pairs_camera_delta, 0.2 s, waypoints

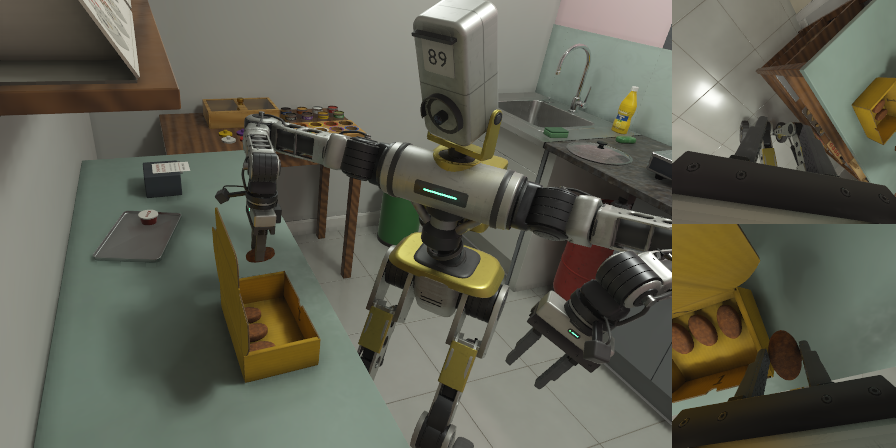R -182 60 1134, -14 87 48, -31 -50 81, 40. L 302 228 771, -46 73 51, -75 -62 22, 44. Base. Camera 742, 7 -87 -49

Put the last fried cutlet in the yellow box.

R: position x=+31 y=+36 z=-44 rotation rx=+0.3 ry=-2.7 rz=-2.3 grip=-2 | L: position x=+0 y=+0 z=+0 | base forward=+0 left=+0 turn_left=+0.0
